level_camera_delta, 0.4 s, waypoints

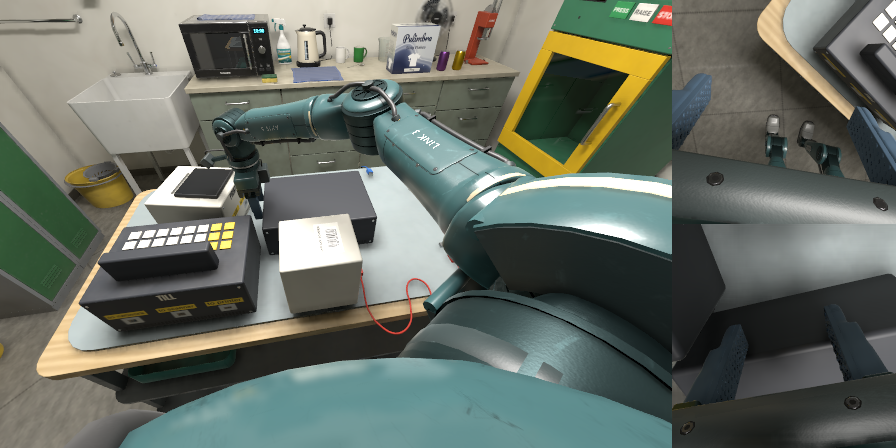R -197 435 504, 4 100 2, -16 -1 99, 60. L -467 170 116, -16 96 21, 77 -1 64, 105. Base. Head -40 45. Camera 539, 0 71 71, 100 0 0

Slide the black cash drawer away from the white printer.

R540504512501501493500 L499500500 B500500500 E501500
